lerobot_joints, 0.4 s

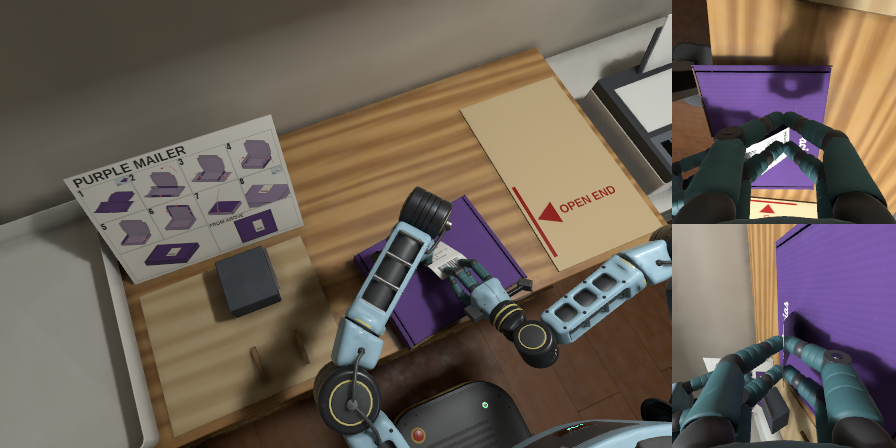R joints 107 24 -104 131 -142 88 107, 469 -4 117, 86 12 -50, -49 -7 -87, 0, tips 19 -6 130, 19 6 130, -19 4 130, -19 -7 130. L joints 108 22 -92 73 -75 99 60, 528 92 152, 0 0 -100, 99 14 0, 0, tips 19 6 130, 19 -7 130, -19 -7 130, -19 6 130. Torso joints 547. Base. Camera 316 328 1030, 35 -14 -93, -37 -93 0
{"right_j1.pos": 107.2, "right_j2.pos": 23.9, "right_j3.pos": -104.4, "right_j4.pos": 131.3, "right_j5.pos": -142.4, "right_j6.pos": 87.8, "right_j7.pos": 106.8, "right_grip.pos": 0, "right_thumb_x.pos": 18.7, "right_thumb_y.pos": -6.0, "right_thumb_z.pos": 130.2, "right_index_x.pos": 18.6, "right_index_y.pos": 5.7, "right_index_z.pos": 130.0, "right_middle_x.pos": -18.6, "right_middle_y.pos": 4.5, "right_middle_z.pos": 130.1, "right_ring_x.pos": -18.6, "right_ring_y.pos": -6.9, "right_ring_z.pos": 130.3, "left_j1.pos": 108.4, "left_j2.pos": 21.7, "left_j3.pos": -92.3, "left_j4.pos": 73.3, "left_j5.pos": -74.9, "left_j6.pos": 99.3, "left_j7.pos": 60.3, "left_grip.pos": 0, "left_thumb_x.pos": 18.7, "left_thumb_y.pos": 5.9, "left_thumb_z.pos": 130.5, "left_index_x.pos": 18.6, "left_index_y.pos": -7.2, "left_index_z.pos": 130.4, "left_middle_x.pos": -18.6, "left_middle_y.pos": -6.9, "left_middle_z.pos": 130.2, "left_ring_x.pos": -18.6, "left_ring_y.pos": 6.2, "left_ring_z.pos": 130.0, "t1.pos": 547.2, "forward.pos": 0.0, "left.pos": 0.0, "turn_left.pos": 0.0}

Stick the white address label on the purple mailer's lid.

{"right_j1.pos": 105.0, "right_j2.pos": 23.0, "right_j3.pos": -108.4, "right_j4.pos": 131.1, "right_j5.pos": -146.3, "right_j6.pos": 86.6, "right_j7.pos": 109.2, "right_grip.pos": 0, "right_thumb_x.pos": 18.7, "right_thumb_y.pos": 1.6, "right_thumb_z.pos": 126.6, "right_index_x.pos": 18.6, "right_index_y.pos": -4.4, "right_index_z.pos": 126.0, "right_middle_x.pos": -18.6, "right_middle_y.pos": -9.4, "right_middle_z.pos": 123.0, "right_ring_x.pos": -18.6, "right_ring_y.pos": 8.0, "right_ring_z.pos": 123.2, "left_j1.pos": 103.2, "left_j2.pos": 6.4, "left_j3.pos": -94.2, "left_j4.pos": 59.7, "left_j5.pos": -77.6, "left_j6.pos": 94.1, "left_j7.pos": 61.3, "left_grip.pos": 0, "left_thumb_x.pos": 18.7, "left_thumb_y.pos": 3.4, "left_thumb_z.pos": 129.7, "left_index_x.pos": 18.6, "left_index_y.pos": -4.1, "left_index_z.pos": 128.6, "left_middle_x.pos": -18.6, "left_middle_y.pos": -3.7, "left_middle_z.pos": 128.8, "left_ring_x.pos": -18.6, "left_ring_y.pos": 3.1, "left_ring_z.pos": 128.6, "t1.pos": 547.0, "forward.pos": 0.2, "left.pos": 0.0, "turn_left.pos": 0.0}
